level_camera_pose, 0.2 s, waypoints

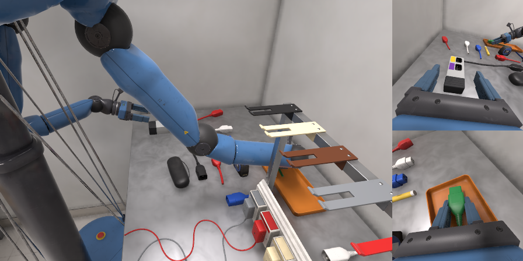R 334 619 739, 3 64 76, 100 0 -4, 34. L -227 542 944, 93 32 18, 19 0 -98, 82. Base. Camera 1441, 1 56 83, 100 -1 0
R584655435503564576600500496034 L443635486593532518519500402082 B500500500

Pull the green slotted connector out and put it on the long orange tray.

R584655435502565576600501496001 L443635486593532517518500402082
